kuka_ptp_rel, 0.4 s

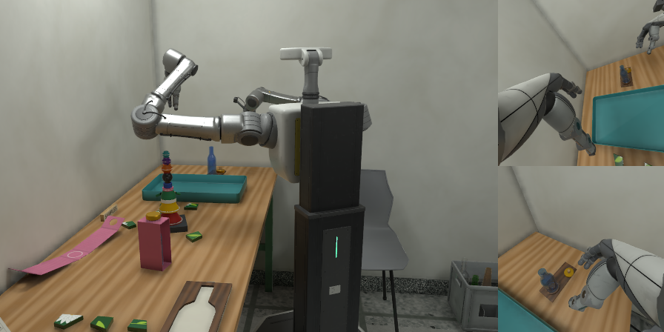R joints 84 26 -58 61 -118 69 -100, 778 76 1020, 0 48 -88, 94 -31 -17, 71, tips 11 7 134, 25 94 136, 7 94 135, -11 43 71. L joints 46 85 -3 121 85 -98 44, 539 427 1218, 0 0 -100, -100 0 0, 104, tips 9 10 133, 26 -112 135, 6 -113 135, -11 -44 72. Torso joints 683. Base. Camera -1552 833 1494, 91 -33 -26, -34 -94 -1

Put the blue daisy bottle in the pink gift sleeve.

R: PTP_REL {A1 -0.56, A2 -7.41, A3 -4.38, A4 -1.75, A5 -15.77, A6 -4.24, A7 15.73}
L: PTP_REL {A1 0.04, A2 -0.04, A3 -0.11, A4 0.19, A5 -0.08, A6 0.00, A7 0.17}
SET_torso({t1 1.0})
